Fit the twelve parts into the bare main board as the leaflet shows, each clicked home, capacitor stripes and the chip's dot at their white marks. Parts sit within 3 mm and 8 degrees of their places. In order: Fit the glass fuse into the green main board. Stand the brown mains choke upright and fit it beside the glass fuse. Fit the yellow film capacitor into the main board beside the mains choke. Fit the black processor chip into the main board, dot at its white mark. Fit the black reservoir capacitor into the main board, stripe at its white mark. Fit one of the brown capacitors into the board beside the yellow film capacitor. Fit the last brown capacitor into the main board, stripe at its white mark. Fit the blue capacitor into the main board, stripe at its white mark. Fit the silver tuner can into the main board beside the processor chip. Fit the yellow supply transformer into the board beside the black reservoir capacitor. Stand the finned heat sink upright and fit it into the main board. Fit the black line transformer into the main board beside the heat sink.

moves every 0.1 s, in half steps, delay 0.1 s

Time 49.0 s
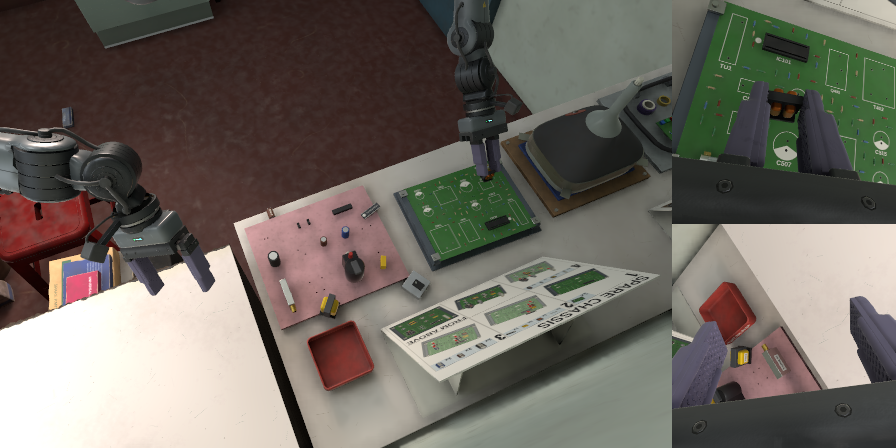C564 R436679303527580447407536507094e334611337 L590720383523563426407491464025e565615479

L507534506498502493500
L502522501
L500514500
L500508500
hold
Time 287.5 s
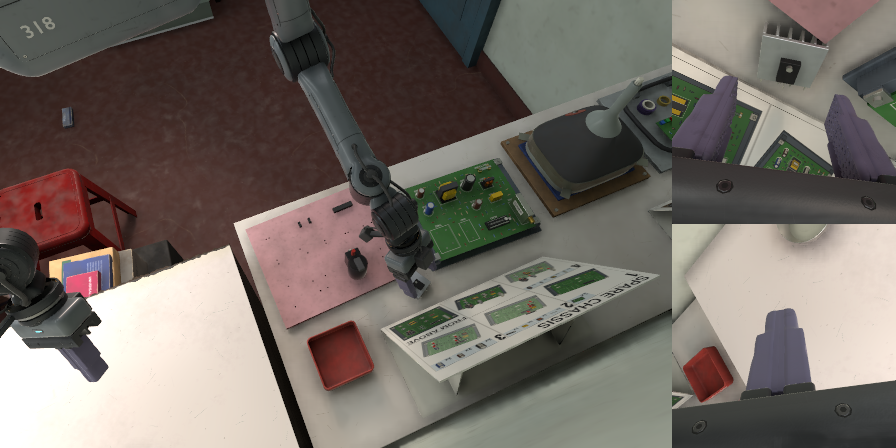C564 R409678270527581447407536506000e310602291 L546734322535590473562500579067e485655412

L500512500
L499506502
hold
hold
hold
L498512501498504499500
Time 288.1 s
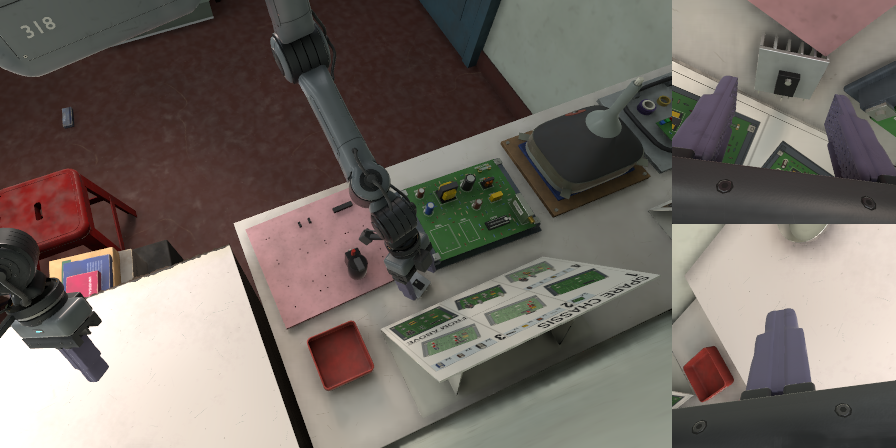C564 R409678270527581447407536506000e310602291 L546736322535590473562499579067e485655411

L498526501498506501500
L497530503
L500522500500502500500
L500514500
hold
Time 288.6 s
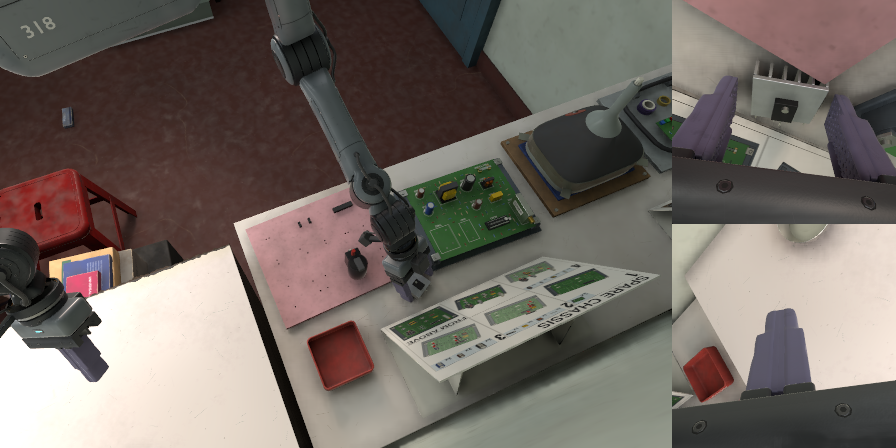C564 R409678270527581447407536506000e310602291 L545742323533590472564500576067e485655410

hold
L500498500500500500460
L500500500500500500460
L500500500500500500460
L500500500500500500460
L500500500500500500460
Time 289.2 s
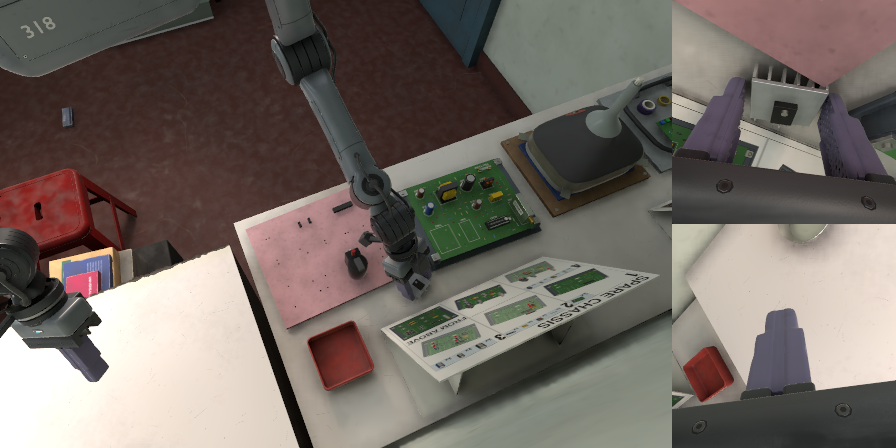C564 R409678270527581447407536506000e310602291 L545742323533590472564500576049e485655410

L500500500500500500490
L500500500500500500490
L500500500500500500490
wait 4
L500472500
L500444500
L502420501
L499406498502502501500
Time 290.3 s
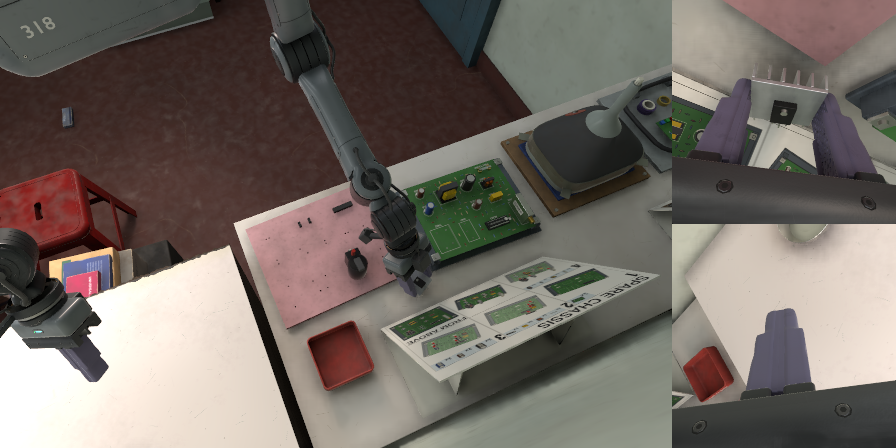C564 R409678270527581447407536506000e310602291 L545736323533590471564500576047e484655412

L491406489508514500500
L482420483519530499500
L474454474526546495500
L469490471531556492500
L469506471532560488500
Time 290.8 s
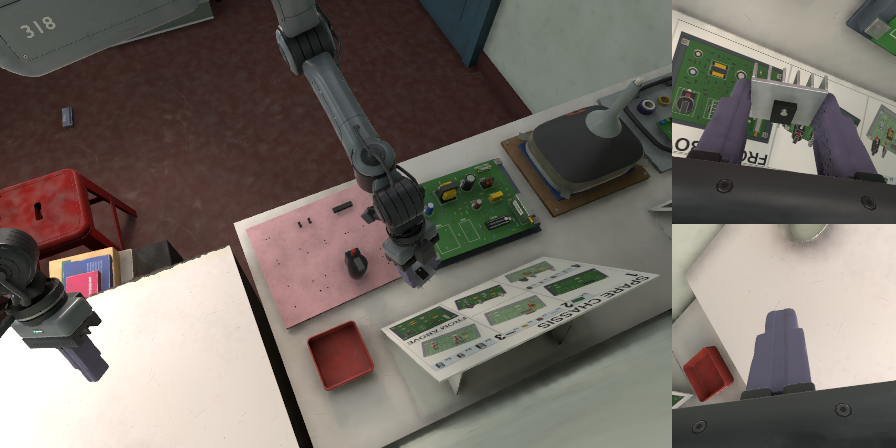C564 R409678270527580447407536506000e310602291 L541715319530592476579490560047e489655415

L474508474533560486500
L485508488535556485500
L497510503537554485500
L511510520539552486500
L523510531544550485500
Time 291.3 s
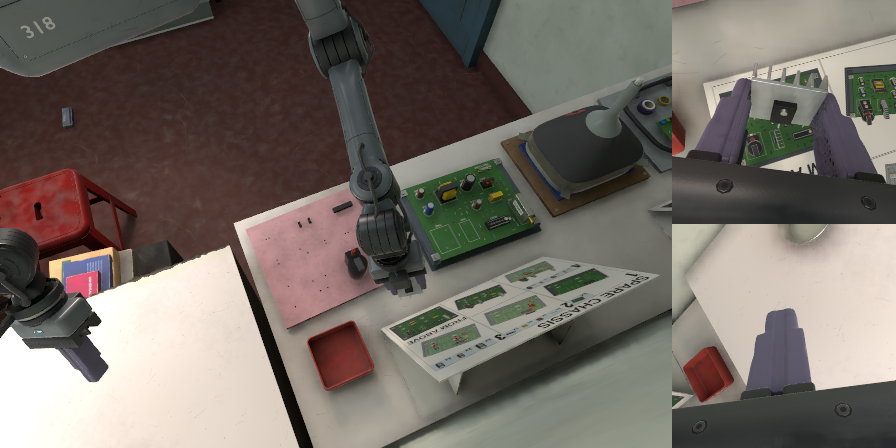C564 R409678270527580447407536506000e310602291 L536717315533594491594467503047e504651408

L533510540545548481500
L538508543545548479500
L545502548545546481500
L554496552546544482500
L565490559550540483500
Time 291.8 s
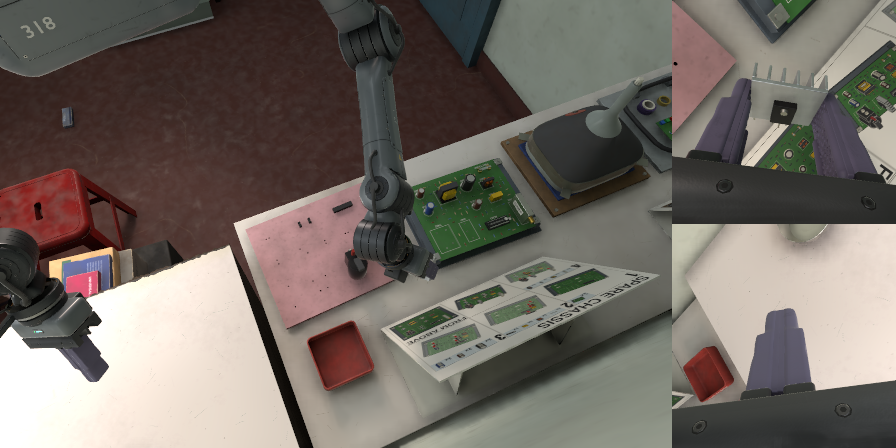C564 R409678270527581447407536506000e310602291 L545719326550586510575463445047e518644406

L575484566554536484500
L581478568553532481500
L583476568550528476500
L583482568545524471500
L578498563540520467500
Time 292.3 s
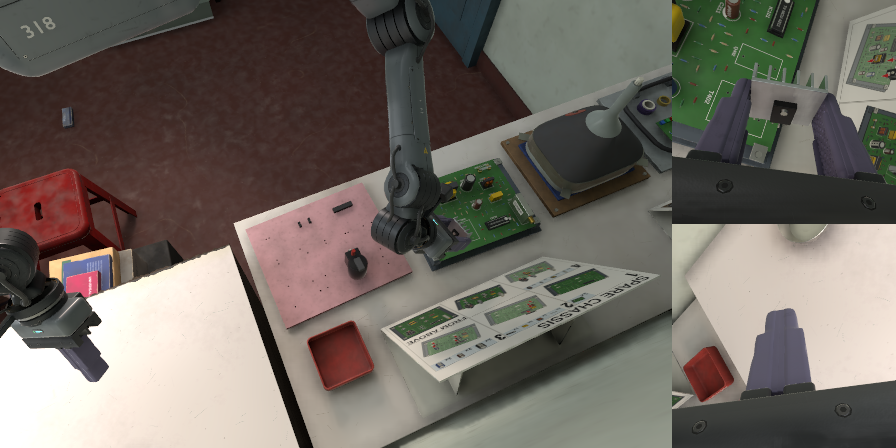C564 R409678270527581447407536506000e310602291 L566714344571564528545488411047e530635406

L552536543525514476500
L524566519511506489500
L505560504503502497500
L499538498
L500522500
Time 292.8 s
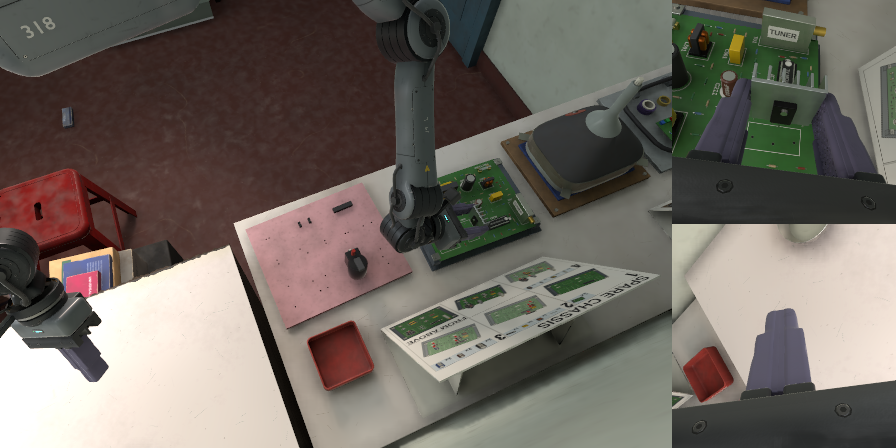C564 R409678270527581447407536506000e310602291 L579724354585543531534501406047e532632395

L498514501
L496508499
L498506499
L500502500
hold
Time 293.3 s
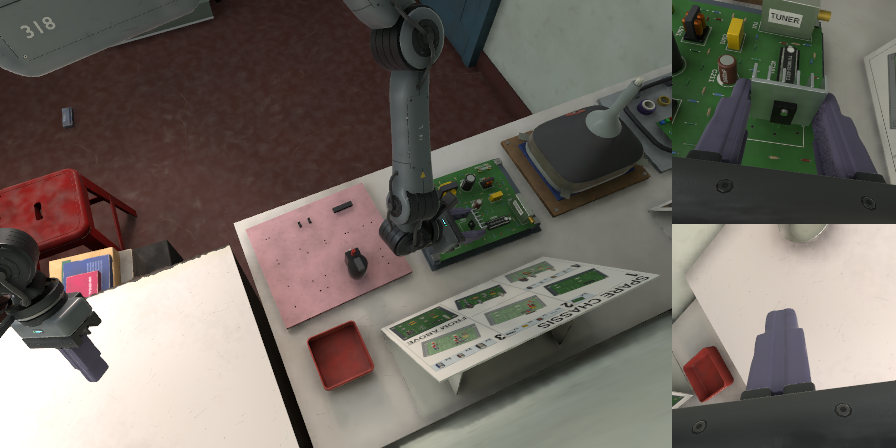C564 R409678270527581447407536506000e310602291 L578728354585544530534500406047e530633392

hold
hold
L500504500
L502510501500502500500
L502510501
L501510502
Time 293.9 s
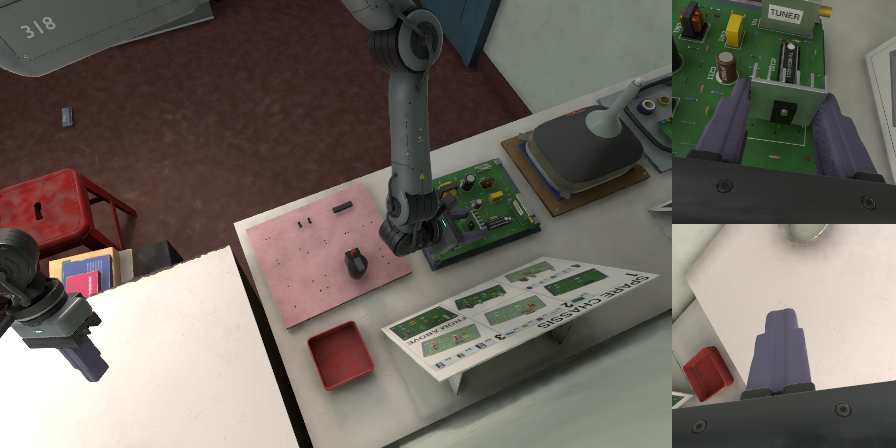C564 R409678270527581447407536506000e310602291 L579729354585544530533500406047e530633392

L499510502
L498510499
L498510499
L500510500
L500512500
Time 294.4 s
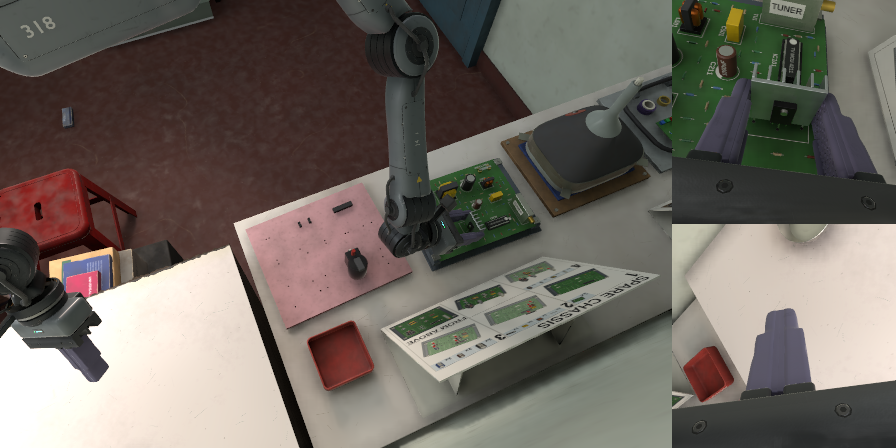C564 R409678270527581447407536506000e310602291 L579731354585543530533500406047e528634390

hold
hold
L498510501499498504500
L495508503499496504500
L495506503499494502500
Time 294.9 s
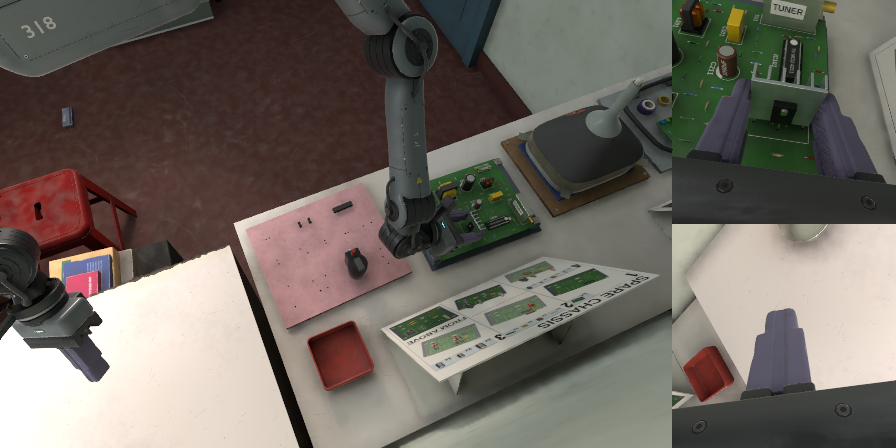C564 R410678270528581447407536506000e310602291 L579731354585543531534500406047e527635390

L495506503499494502500
L496506501499502504500
L496506501499510502500
L495506503499510502500
L495506503499508502500
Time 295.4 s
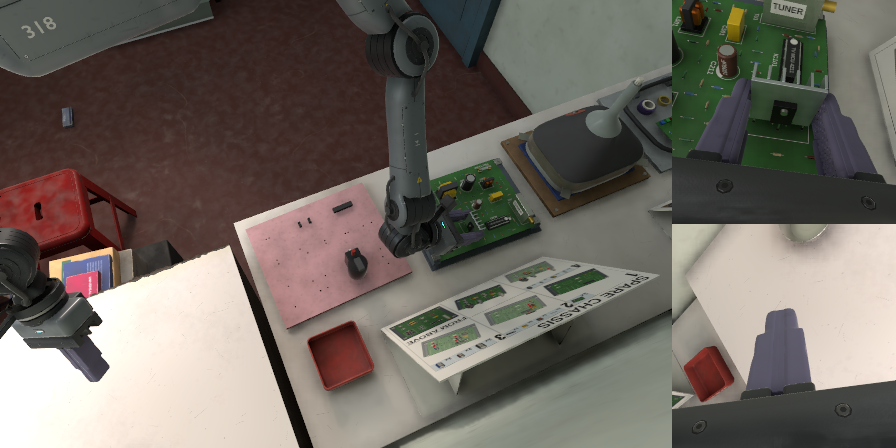C564 R409678270527580447407536506000e310602291 L578731354585544529533500406047e528635390

L499502504500508500500
L497502503502506501500
L497502503502504501500
L497502503501500502500
L497504503501498502500
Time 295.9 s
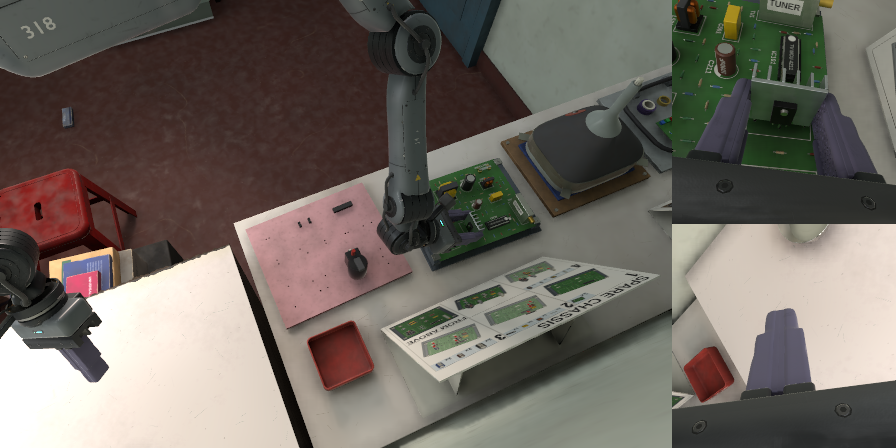C564 R409678269527580447407536506000e310602291 L579731354586544527530499405047e529634391

L497504503502496501500
hold
L497502503500498500500
hold
hold
L497506503
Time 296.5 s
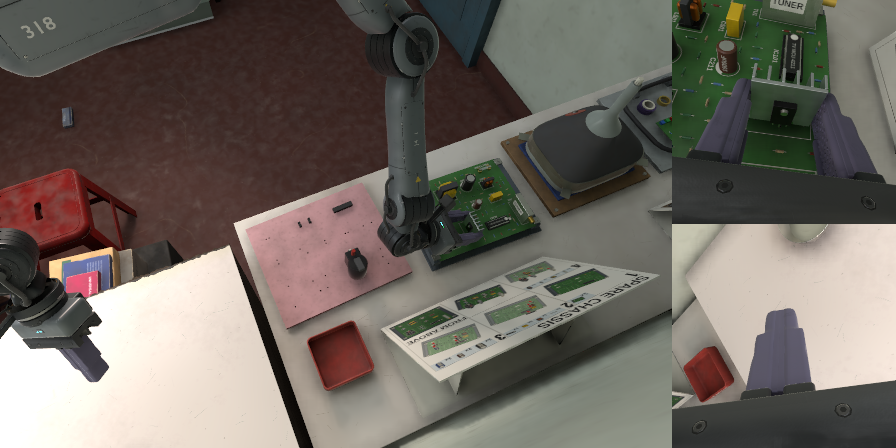C564 R409678270527580447407536506000e310602291 L578732354585544529532499405047e528634390

L497512503
L496514505
L495518505
hold
L495516505
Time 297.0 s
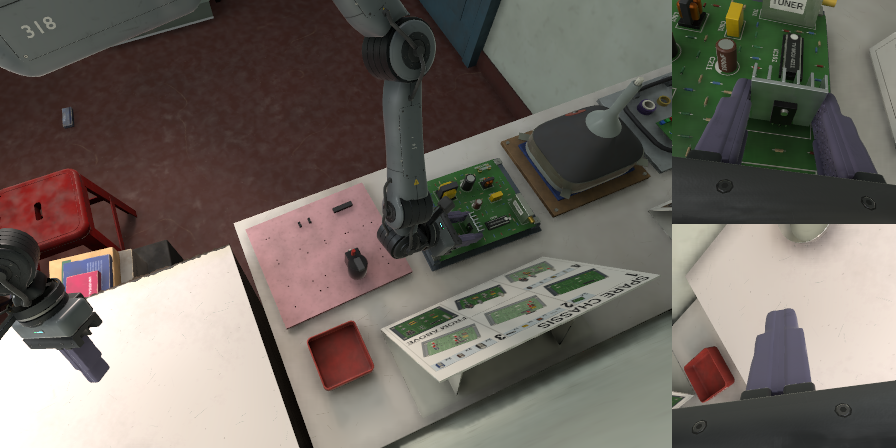C564 R410678269528580447407536506000e310602291 L578732354586542530533500406047e526635389

L497512503
L499508502
L499506502
hold
hold
L499502502
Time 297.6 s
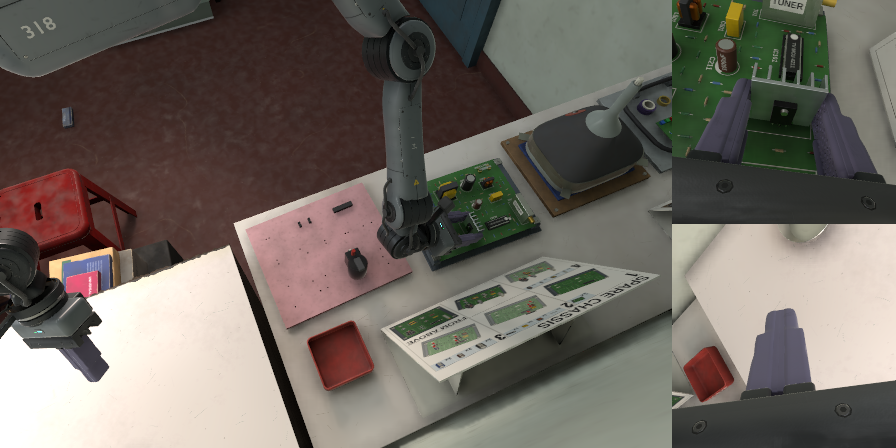C564 R409678270527580447407536506000e310602291 L579732354586543530533500406047e527635389

L499500502499500504513
L499498502
hold
hold
hold
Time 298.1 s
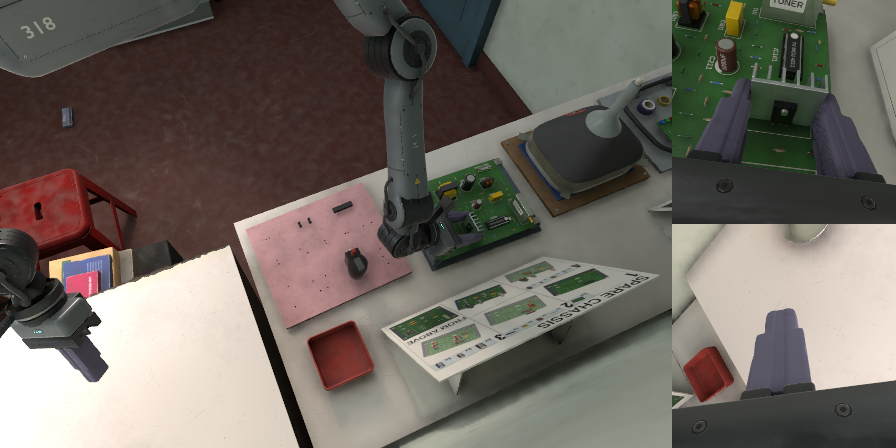C564 R409678270527580447407536506000e310602291 L579732354585543529533500405054e527635390

hold
L500498500
L500480500
L500456500
L502430501
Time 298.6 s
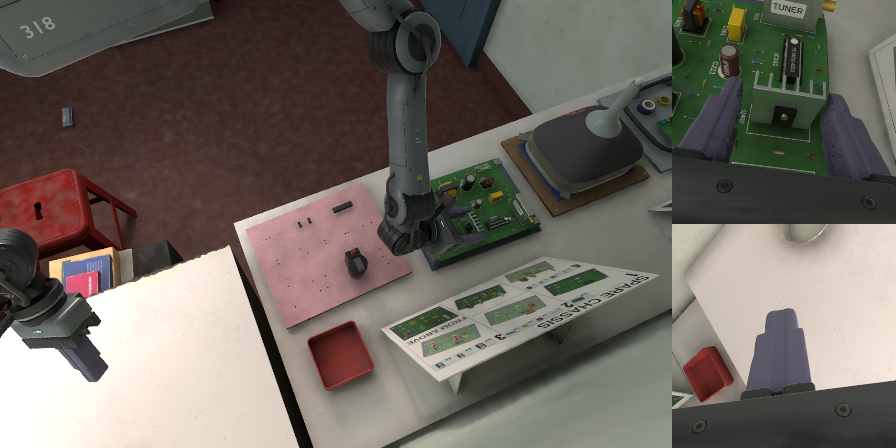C564 R409678270527581447407536506000e310602291 L578729354585544529533500405060e529634392

L499414498500502500500
L476426487499518504500
L451450474497536510500
L434476469498544514500
L428494468500546515500
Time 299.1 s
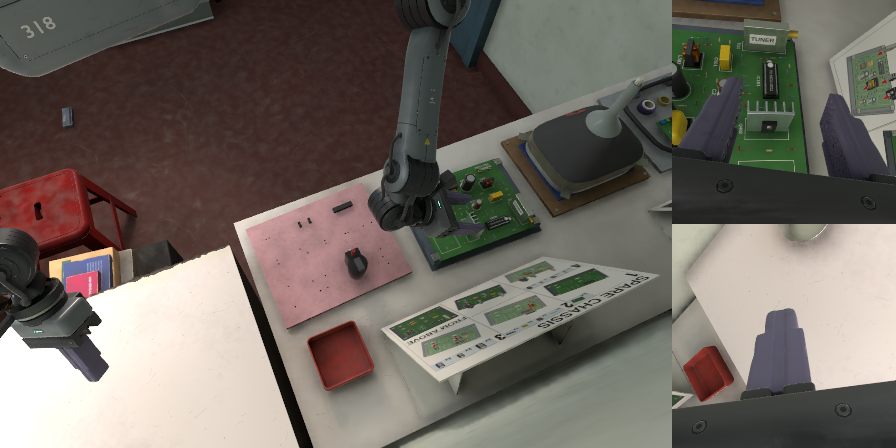C564 R409678270528581447407536506000e310602291 L571711351586549513515500401060e541624405

L426504467500548515500
L424506469502548515500
L423506471504548516500
L427506472505546514500
L442502478503538511500
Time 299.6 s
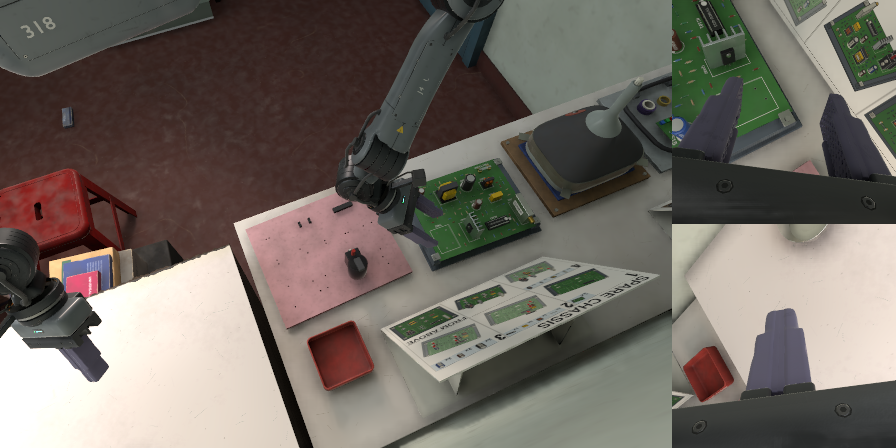C564 R409678270527580447407536506000e310602291 L550712342575561476469500405060e549609393

L453502483504530509503
L458504486506526508500e495472457
L458506486506524508500e504490501
L463504490504522507500e510512540
L473500493503520505500e509518544
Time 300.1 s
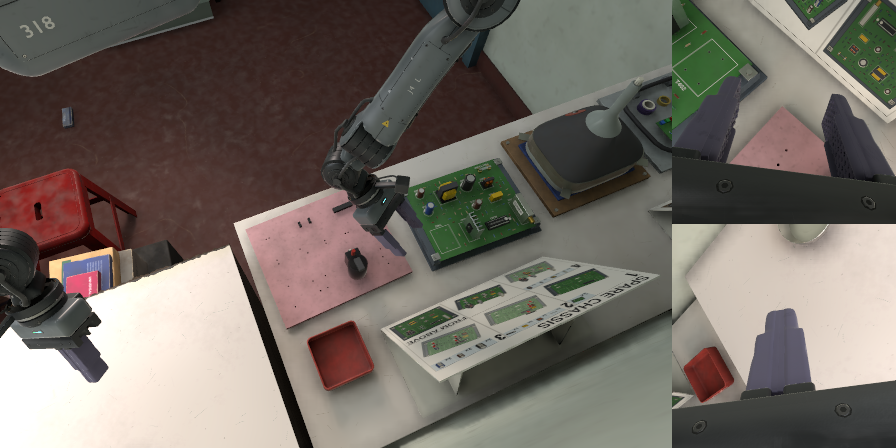C564 R409678269527580447407536506000e310601291 L537713337561568459444500417063e549600380

L475496491501518502500e501510519
L473498486501518502500e499506504
L468502487503520505500e499504504
L452504487507530506500e499502502
L432504482508542508500e499502502
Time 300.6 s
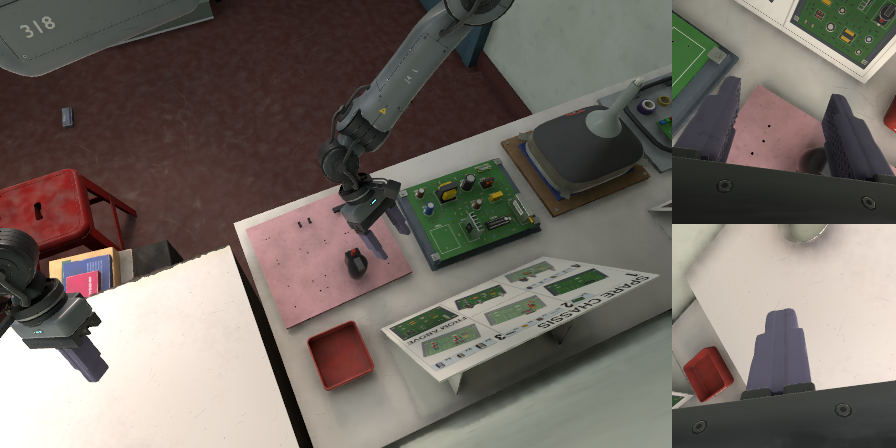C564 R409678270527580447407536506000e310601291 L528712335550572451429501429063e550603386

L425512478510546509500e500508508
L431518481511542507500e498516516
L456524488507526504500e495524519
L485528496501510502500e492528521
L500524500e493522519
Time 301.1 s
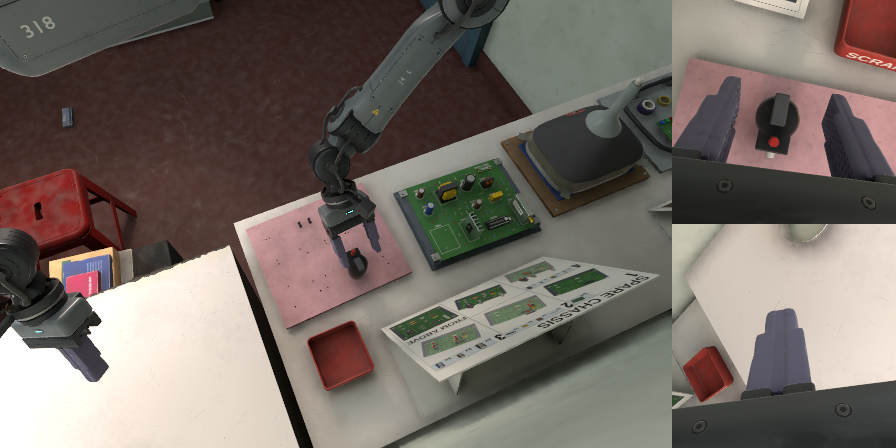C564 R409678270527581447407536506000e310602291 L512717330528578444410501456063e549606389

L502514501e494514513
L501506498500500500500e498508508
L500502500
hold
hold
L501518498500504500500e494512507
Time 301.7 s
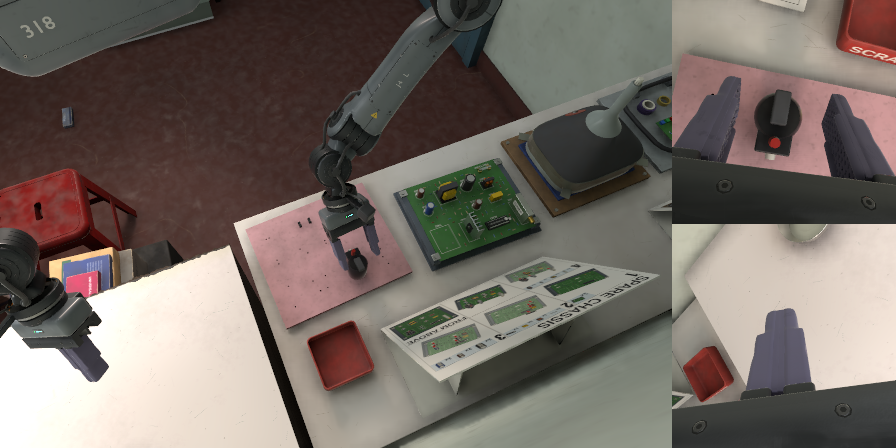C564 R409678270527581447407536506000e310602291 L512720330527578444410500457063e548610392

L501536498499506502500e488526513
L498544499499504502500e483534516
L500542500500502500500e481536518
L500536500e483532518
L500530500e485526517
